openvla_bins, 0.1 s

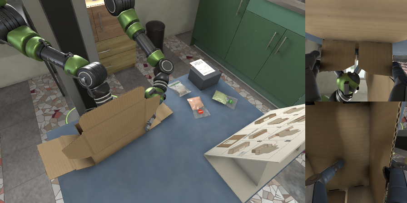R -176 90 724, -10 57 81, -61 -68 41, 67, tips 0 -38 144, 12 47 147, -12 47 146. L -76 53 725, -74 67 -2, 58 62 -53, 126, tips 0 90 136, 12 -88 138, -12 -88 138. Base. Camera 640, 3 -64 -77

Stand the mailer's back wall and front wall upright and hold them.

128 128 128 128 128 128 141 128 128 128 128 128 128 128 128 128 128 128 128 128 128 128 255 128 128 128 128 128 128 128 128 128 128 128 128
